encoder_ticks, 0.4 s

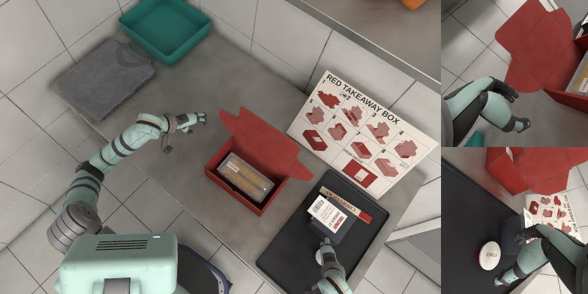R joints 4 77 -10 123 65 -57 14, 437 -369 79, 23 -29 -93, 78 62 0, 72, tips 12 -3 105, 18 82 105, 4 82 105. L joints 29 40 -4 120 68 -85 35, 530 222 181, 31 -14 -94, -86 38 -34, 43, tips 12 -11 104, 18 -67 105, 4 -67 105. Torso joints 240. Base. Camera 154 -128 1185, 33 22 -92, 57 -82 1
2095,2920,1931,3449,2792,1403,2202,72,12,-3,105,18,82,105,4,82,105,2377,2506,2005,3411,2820,1077,2449,43,12,-11,104,18,-67,105,4,-67,105,240,0,0,2048

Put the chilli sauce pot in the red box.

2092,2891,1910,3413,2789,1445,2114,72,12,-3,105,18,82,105,4,82,105,2377,2506,2005,3411,2820,1077,2449,43,12,-11,104,18,-66,105,4,-67,105,240,0,0,2048
